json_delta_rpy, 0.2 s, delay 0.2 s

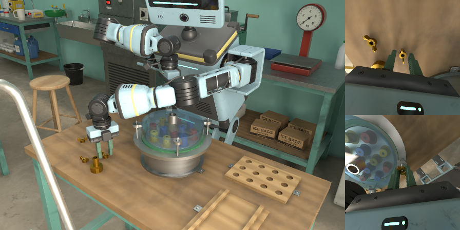R 327 60 1058, 0 0 -100, -52 -85 1, 17. L 581 -54 871, 0 -1 -100, -94 33 0, 33. Base. Camera 1212 763 1522, -71 -55 -43, -62 79 1

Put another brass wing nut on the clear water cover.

{"right": {"grip": 0.07}}
